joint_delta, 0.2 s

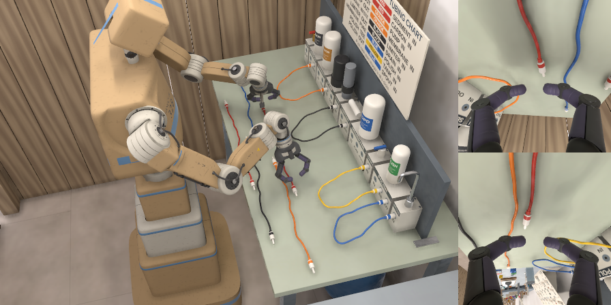R joints 38 4 -43 78 8 -107 16, 484 -208 62, 22 -37 -90, 97 22 15, 26, tips 0 -22 130, 0 21 131. L joints 36 6 -40 81 3 -108 19, 478 225 61, 21 38 -90, -97 20 -14, 25, tips 0 21 130, 0 -21 131. Torso joints 600. Base. Camera 128 -1249 1428, 8 67 -74, 98 -20 -7

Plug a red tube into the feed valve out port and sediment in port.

R523460514385520506531501t500500500i500500500 L521468511397523503531501t500500500i500499500 B500500500
